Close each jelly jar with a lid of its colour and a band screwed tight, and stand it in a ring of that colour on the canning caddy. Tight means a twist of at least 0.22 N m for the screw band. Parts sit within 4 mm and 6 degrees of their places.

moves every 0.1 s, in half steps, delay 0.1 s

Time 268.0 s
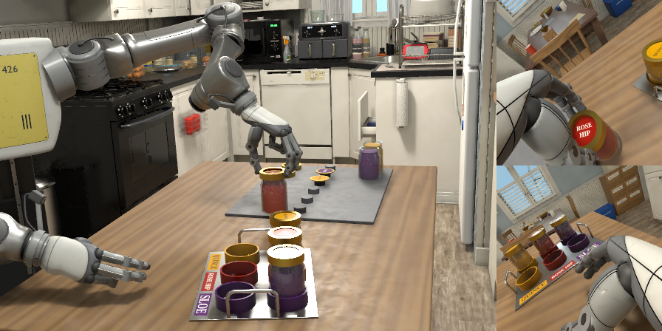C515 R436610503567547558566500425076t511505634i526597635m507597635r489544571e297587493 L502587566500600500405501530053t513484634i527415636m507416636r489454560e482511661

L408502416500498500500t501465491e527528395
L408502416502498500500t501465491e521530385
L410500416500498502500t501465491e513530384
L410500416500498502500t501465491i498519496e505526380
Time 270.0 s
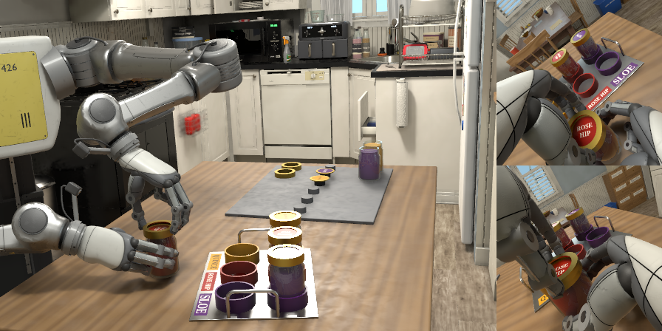C515 R449610514567547558566500425055t513514634i526586636m507586636r489544571e311592500 L450596515500600500403500525053t513484634i527416635m507416635r489454560e478529592

Rt504540489i498481496m500484495 L498498502500516500500t500485498i499507499m500507499
Rt504541488i498480496m500482494r500500497 L498498502500538500500t500501500i500499500m500500501
Rt504543487i498476495m499478494r500500497 L498498502500560500500m500499500e522486547
Rt504543487i498476495r500500497 L498498500500578500500
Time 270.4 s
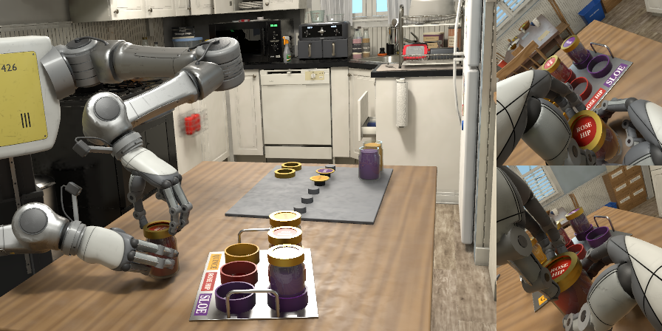C515 R449610515567547558566500425053t513517634i526586635m507586635r489544567e311593500 L450596515500600500413500549057t512487634i527414635m507415636r489454560e481527598

Rt504543486r500500497 L498498500498588500500t501494500i499502500m500503499r500503511
Rt504543486r500501497 L498498502498590502500t501485499i498506500m500508499r500503509e523484577
Rt504543486m500479494r500501497e504492494 L498498502500590502500t502474496i498511499m500513497r500501505
Rt504543486r500501497 L498496500500590500500t503469494i498514498m500515496r500499497
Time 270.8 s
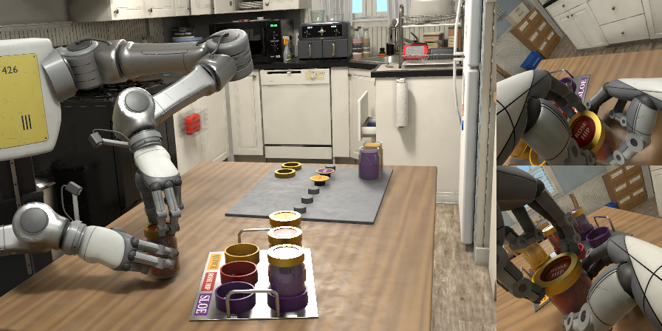C515 R449610515567547558566500425052t513517634i526586635m507585635r489544563e311593500 L450596515500600501461499592054t513486634i526416636m507415636r489457569e485523613

Rt504543486r500501497 L498498500498580500500t501486498i500506499m500506498r500500498
Rt504543486 L498498502498566502500t500501500i500499500m500499500r500501500
Rt504543486r500501499 L498496500498542502500t500502500i500498500
Rt504543486r500501499 Lt500502500i500498500m500499500r500500501
